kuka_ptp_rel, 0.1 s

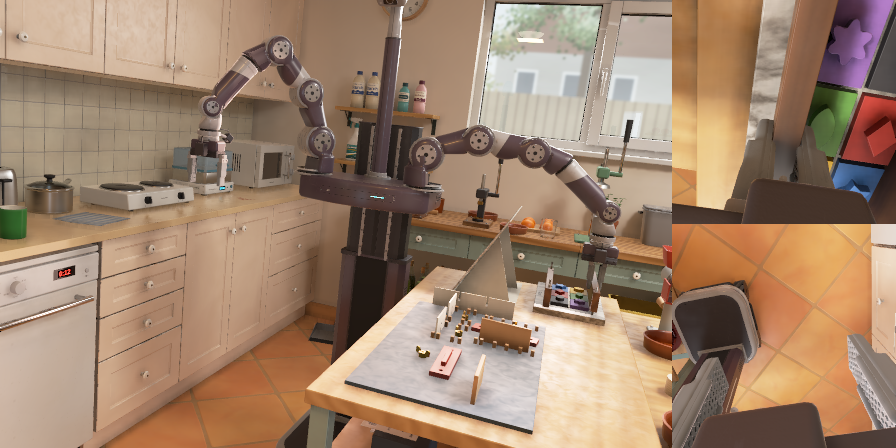R joints 43 18 14 110 0 38 -43, 322 -434 262, 0 0 -100, 0 -100 0, 94. L joints 98 69 15 46 0 50 -98, -19 721 78, 0 0 -100, 1 -100 0, 17. Torso joints 867. Base. Camera 1843 592 486, -92 -35 -18, -37 92 10

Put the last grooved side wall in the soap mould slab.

L: PTP_REL {A1 -0.05, A2 0.65, A3 -0.15, A4 -0.44, A5 -0.01, A6 -0.05, A7 0.05}
L: GRIP(0.0)
